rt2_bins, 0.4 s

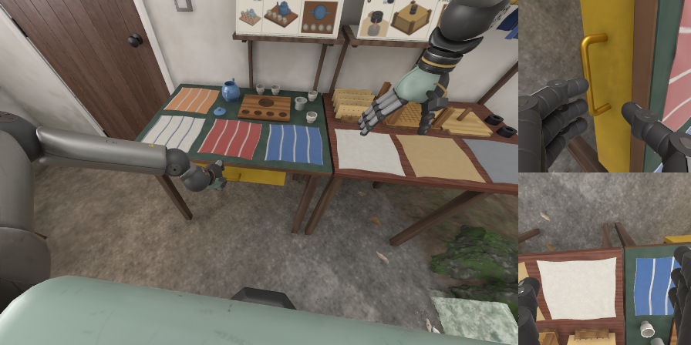R 571 -286 1070, 0 0 -100, 0 100 0, 126, tips 0 -75 145, 23 74 147, 0 74 147, -23 74 147. L 581 229 768, 66 -1 -76, 75 -14 65, 32, tips 0 26 145, 23 -24 147, 0 -24 147, -23 -24 147. Base. Camera 130 10 1379, 62 8 -78, 13 -99 0

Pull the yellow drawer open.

0 128 128 128 128 128 128 0 128 128 128 128 128 128 128 128 128 128 128 128 128 126 109 113 117 146 189 128 128 128 128 128 128 128 128 128 128 128 128 128 128 128
